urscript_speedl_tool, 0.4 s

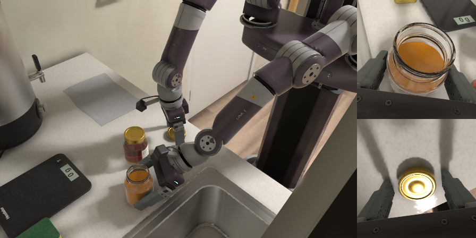R 6 682 680, 11 99 4, -32 0 95, 79. L -92 659 452, -80 56 -23, -29 -2 96, 90. Camera 696, 2 68 74, 100 -2 0

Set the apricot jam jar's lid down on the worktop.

speedl(in_tool([-0.064, 0.028, -0.171, 0.01, 0.00, 0.00]), a=5) # right
rq_move(41) # right
speedl(in_tool([0.007, -0.002, -0.160, 0.00, 0.00, 0.00]), a=5) # left
rq_move(10) # left
